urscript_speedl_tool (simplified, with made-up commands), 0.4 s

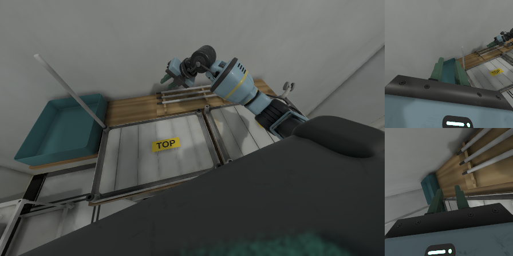R -113 345 491, -72 64 27, 67 74 7, 29. L -494 -33 48, 0 34 94, 89 43 -16, 26. Base. Head -23 54. Camera 524, 0 81 58, 100 0 0

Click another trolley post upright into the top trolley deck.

right: speedl(in_tool([0.083, 0.173, -0.040, -0.40, 0.12, 1.03]), a=5)
right: rq_move(194)
left: speedl(in_tool([0.000, 0.000, 0.000, 0.00, 0.00, 0.00]), a=5)
left: rq_move(195)
set_base([0.000, 0.000, 0.000])
set_head([0.00, 0.00])
